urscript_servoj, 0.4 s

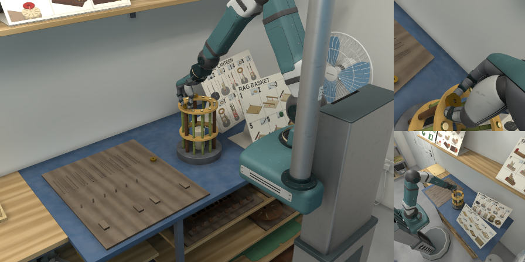R joints -2 21 121 1 0, 577 31 1099, 0 0 -100, 100 3 0, 11, tips 14 28 124, 15 63 126, 7 45 63. Torso joints 778. Base. Camera -541 906 1764, 67 -56 -48, -65 -76 -2
servoj([-0.0297, 0.3677, 2.1140, 0.0128, 0.0006])
rq_move(225)
set_thumb([0.014, 0.028, 0.124])
set_index([0.015, 0.063, 0.126])
set_middle([0.007, 0.045, 0.063])
set_torso([0.778])
set_base([0.000, 0.000, 0.0000])

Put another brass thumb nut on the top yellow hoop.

servoj([-0.0303, 0.3687, 2.1143, 0.0113, 0.0008])
rq_move(207)
set_thumb([0.011, 0.023, 0.124])
set_index([0.018, 0.068, 0.126])
set_middle([0.007, 0.045, 0.065])
set_base([0.000, 0.000, 0.0002])
